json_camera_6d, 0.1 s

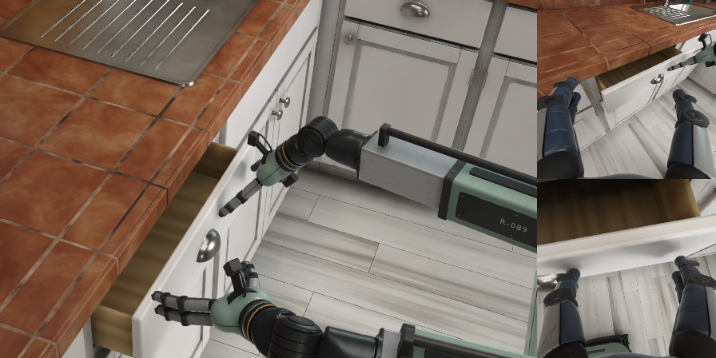R -52 22 1682, -59 41 70, 45 -55 70, 126, tips 0 -75 145, 12 74 147, -12 74 147. L -96 162 1246, -53 -20 82, 83 -31 46, 126, tips 0 75 145, 12 -74 147, -12 -74 147. Camera 1913, 8 -76 -64
{"right": {"position": [-0.052, 0.022, 1.682], "rotation": [-0.671, -0.729, -0.134, 0.454, -0.547, 0.704], "gripper": 0.126, "thumb": [0.000, -0.075, 0.145], "index": [0.012, 0.074, 0.147], "middle": [-0.012, 0.074, 0.147]}, "left": {"position": [-0.096, 0.162, 1.246], "rotation": [-0.162, -0.929, -0.331, 0.830, -0.310, 0.463], "gripper": 0.126, "thumb": [0.000, 0.075, 0.145], "index": [0.012, -0.074, 0.147], "middle": [-0.012, -0.074, 0.147]}}

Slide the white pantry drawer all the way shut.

{"right": {"position": [-0.095, 0.010, 1.692], "rotation": [-0.621, -0.762, -0.184, 0.462, -0.546, 0.699], "gripper": 0.126, "thumb": [0.000, -0.075, 0.146], "index": [0.012, 0.074, 0.147], "middle": [-0.012, 0.074, 0.147]}, "left": {"position": [-0.096, 0.162, 1.246], "rotation": [-0.162, -0.929, -0.332, 0.830, -0.310, 0.463], "gripper": 0.126, "thumb": [0.000, 0.075, 0.145], "index": [0.012, -0.074, 0.147], "middle": [-0.012, -0.074, 0.147]}}
